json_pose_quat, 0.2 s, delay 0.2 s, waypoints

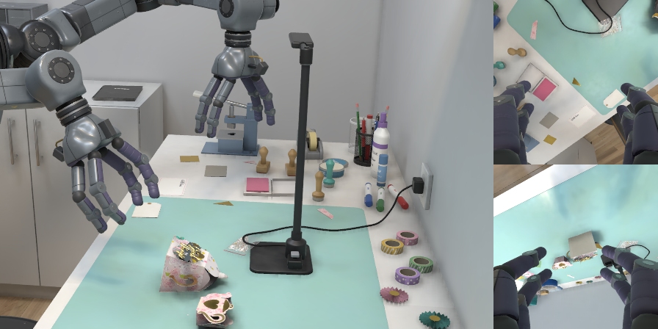R 617 158 151, 43 28 -86, -44 90 7, 96, tips 22 -60 177, 22 55 177, -22 55 177, -22 -55 177. L 462 539 213, 0 0 -100, 0 -100 0, 151, tips 22 88 176, 22 -88 176, -22 -88 176, -22 88 176. Camera 1617 -418 623, -72 62 -32, 65 76 3
{"right": {"position": [0.617, 0.158, 0.151], "rotation": [0.251, -0.207, 0.941, 0.092], "gripper": 0.096, "thumb": [0.022, -0.060, 0.177], "index": [0.022, 0.055, 0.177], "middle": [-0.022, 0.055, 0.177], "ring": [-0.022, -0.055, 0.177]}, "left": {"position": [0.462, 0.539, 0.213], "rotation": [0.001, 1.000, 0.000, 0.000], "gripper": 0.151, "thumb": [0.022, 0.088, 0.176], "index": [0.022, -0.088, 0.176], "middle": [-0.022, -0.088, 0.176], "ring": [-0.022, 0.088, 0.176]}}

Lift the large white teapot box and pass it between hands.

{"right": {"position": [0.624, 0.177, 0.123], "rotation": [0.346, -0.284, 0.884, 0.134], "gripper": 0.110, "thumb": [0.022, -0.065, 0.176], "index": [0.022, 0.065, 0.176], "middle": [-0.022, 0.065, 0.176], "ring": [-0.022, -0.065, 0.176]}}
